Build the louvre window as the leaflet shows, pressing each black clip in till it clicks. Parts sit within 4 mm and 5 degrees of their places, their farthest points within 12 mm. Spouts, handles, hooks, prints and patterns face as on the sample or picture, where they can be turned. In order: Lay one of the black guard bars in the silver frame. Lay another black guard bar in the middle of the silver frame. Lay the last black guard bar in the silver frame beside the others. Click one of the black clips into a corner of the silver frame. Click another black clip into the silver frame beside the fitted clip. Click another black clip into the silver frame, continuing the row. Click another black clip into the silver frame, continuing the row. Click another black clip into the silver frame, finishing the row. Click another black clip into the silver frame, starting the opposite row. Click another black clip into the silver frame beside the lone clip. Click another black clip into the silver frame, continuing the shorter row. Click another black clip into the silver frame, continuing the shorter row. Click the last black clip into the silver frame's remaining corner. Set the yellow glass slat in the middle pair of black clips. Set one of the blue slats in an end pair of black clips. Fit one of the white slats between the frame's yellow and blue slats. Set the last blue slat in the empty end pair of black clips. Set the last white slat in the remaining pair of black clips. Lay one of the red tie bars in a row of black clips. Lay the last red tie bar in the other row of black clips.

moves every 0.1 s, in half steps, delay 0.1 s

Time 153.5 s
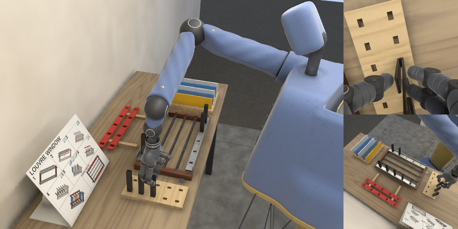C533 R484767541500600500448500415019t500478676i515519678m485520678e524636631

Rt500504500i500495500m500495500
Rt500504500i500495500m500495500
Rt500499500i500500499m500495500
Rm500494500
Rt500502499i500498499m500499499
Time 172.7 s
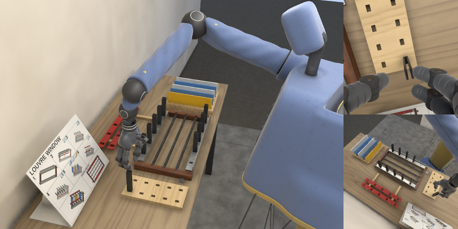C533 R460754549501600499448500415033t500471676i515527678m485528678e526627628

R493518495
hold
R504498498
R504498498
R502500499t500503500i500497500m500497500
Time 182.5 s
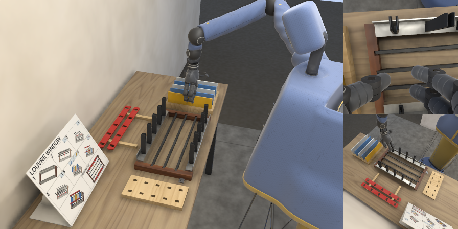C533 R531752686501600495463496407029t500474676i515525678m485525678e629626711

R501516605504490500500
R501520603507488501500
R501520600507488501500
R503522590504492500500
R501522578503496501500
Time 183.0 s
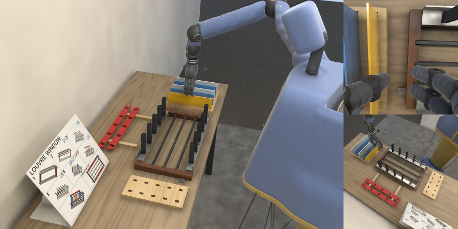C533 R531757712501600498471498404029t500474676i515525678m485525678e631629712

R500526554e498544510
R501530529e498544510
R500522509e496530506
hold
hold
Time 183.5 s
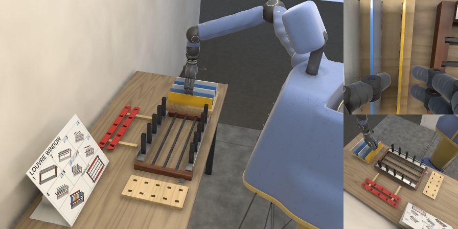C533 R532765728501600498474499403029t500474676i515525678m485525678e631636714

hold
hold
hold
R501510497t500504500i500496500m500496500
R501522497
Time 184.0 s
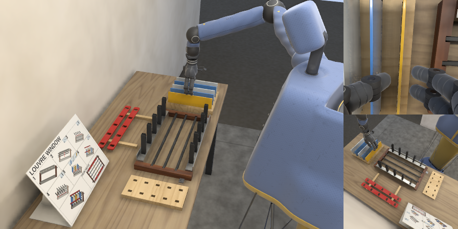C533 R532765727501600499474499404028t500474676i515525678m485525678e631636714

R501534497t500504500m500496500
R501538497t500504500i500496500m500496500
R501534497t500504500m500496500
R501526497t500504500i500496500m500496500
R501514497t500504500i500496500m500496500
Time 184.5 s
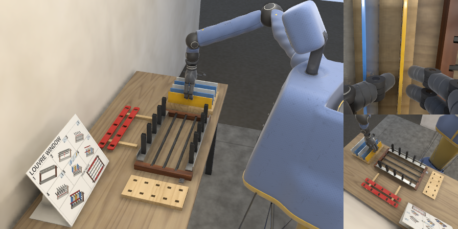C533 R532774728501600499474499404015t500481676i515519678m485518678e630641714

R501506497t500504500i500496500m500496500
Rt500504500i500496500m500496500
Rt500504500i500496500m500496500
Rt500504500i500496500m500496500
Rt500504500i500496500m500496500
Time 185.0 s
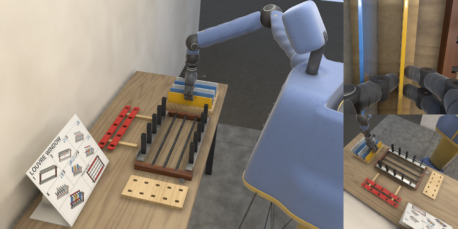C533 R532776728501600499474499404004t500487676i515513678m485513678e629643715

Rt500499500i500496500m500501500
Rt500506497i500497498m500495498
R500494496t500518491i500488494m500486494
R500476496t500529484i500480490m500478489
R500450496t500531482i500477489m500476488e507474496
R500416496i500477488
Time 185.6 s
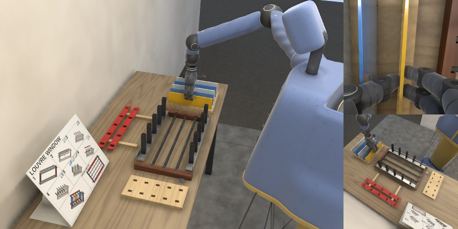C533 R532776727501600499474499404000t500489676i515511677m485511678e630642715

R497392490m500475488
R494384479t500529483
R491388464e504452489
R489400447e498452487
R483410430e491456487
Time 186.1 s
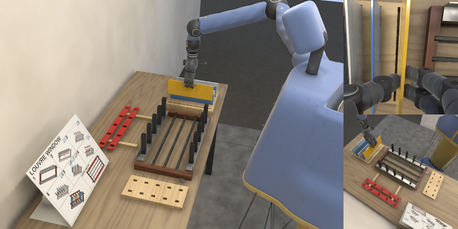C533 R531754725500600499474499404000t500490676i515511677m485511678e634630713

R480426412e482466487
R475440403e476472488
R475458394e466462481
R473470390e459452476
R474478387e455464478
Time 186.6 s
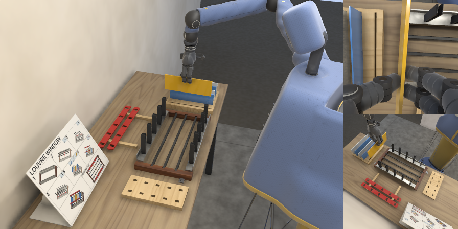C533 R526735705500600500474500404000t500490676i515511677m485511678e630619709

R473482388e455482482
R475486389e454492485
R474486387e449492483
R474484387e445490481
R474486387e444492479
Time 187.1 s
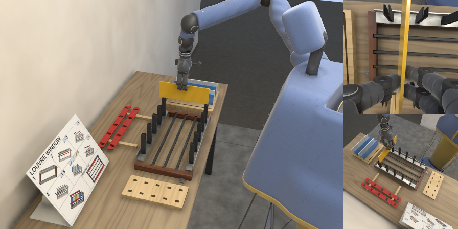C533 R518730674501600500474500404000t500490676i515511677m485511678e617612703

R475488394e447494480
R478492404e447498480
R481496418e452500481
R485502431e459504485
R491514455e472514494
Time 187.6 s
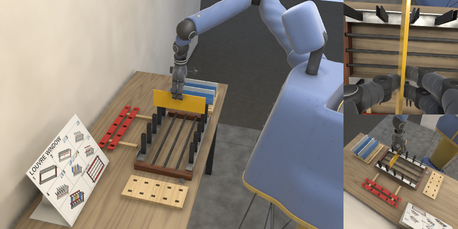C533 R512729650501600500474500404000t500490676i515511677m485511678e602609697

R495524478e483520502
R501520493e494518505
Re500510504
R501496497
hold
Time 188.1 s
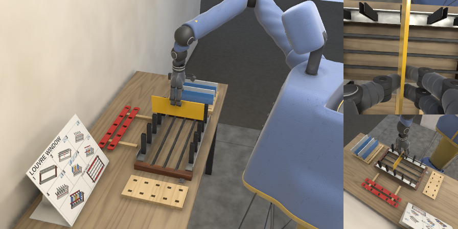C533 R511733643501600499474499404000t500490676i515511677m485511678e598611696

R501496497
R502504499495500503500
R501514502489498505500
R503516501
R502516499
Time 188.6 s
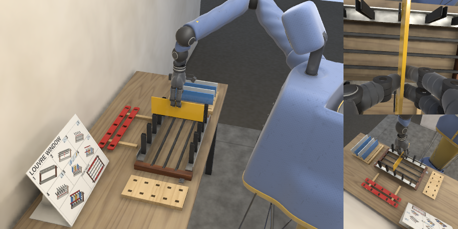C533 R511736643499600495474494403000t500490676i515511677m485511678e600614698

R499520494
R499528494
R501542497e493528508
R502556499e488534508
R502564499e487542509
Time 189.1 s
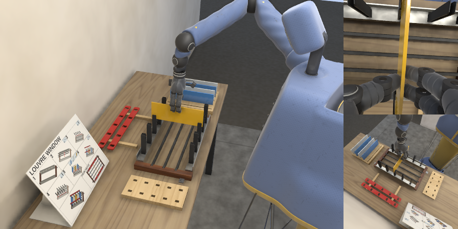C533 R511743643499600494475494403000t500490676i515511677m485511678e599619700

R501564497e487544509
R501558497e488542508
R500548496e490536507
R501538497e494530505
R501528497e496522504
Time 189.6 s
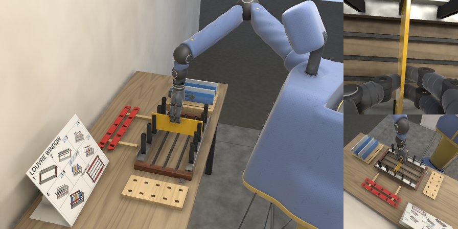C533 R511761643499600494475494403000t500490676i515511677m485511678e595629701

R501518497e497518504
R501510497e499512503
R501504497e502508504
Re504506504
hold
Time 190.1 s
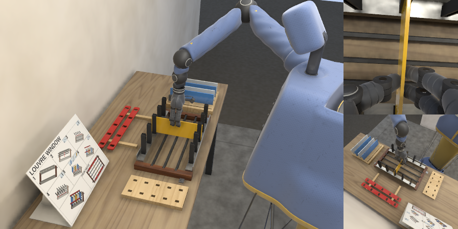C533 R511765643499600494475494403000t500490676i515511677m485511678e594632702

hold
Rt500522489i500482492m500481491
Rt500508497i500494498m500493498
Rt500499500i500501500m500501500
R501492497t500498500i500502500m500502500
R501476497t500497499i500503499m500503499
R501454497t500497499i500504499m500504499e513474500
